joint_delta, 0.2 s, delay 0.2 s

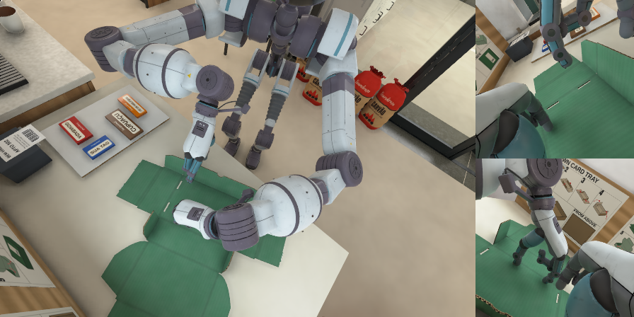R joints 114 44 -69 127 43 -95 74, 712 -80 105, 18 0 -98, 98 -1 18, 54, tips 22 5 153, 21 106 154, 8 54 93. L joints 107 20 -57 73 90 -82 -46, 852 -29 22, 1 0 -100, 2 100 0, 48, tips 22 -12 153, 20 -106 154, 9 -54 91. Torso joints 268. Base. Camera 1017 52 740, -52 -4 -85, -33 93 16

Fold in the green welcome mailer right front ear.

R501582530540602529445504t499499500i500506500m500500500 L497495487490489497496504t500503500i502499500m500500500 B500500500
